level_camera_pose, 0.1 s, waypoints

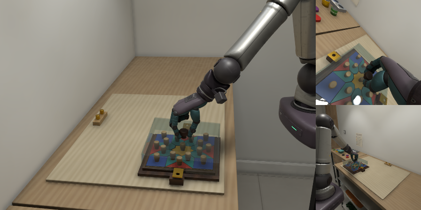R 61 524 975, -5 100 7, -100 -6 2, 14, tips 15 31 124, 24 62 126, 6 57 125, -10 43 56, -22 42 50. Base. Camera 626, -2 40 92, 100 4 0
R515631494495600507400494502014t500500500i500500500m500500500r500500500l500500500 B500500500

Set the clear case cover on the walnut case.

R514633496496600506400496500001t501513496i498490497m500496498l501499500 B499501500
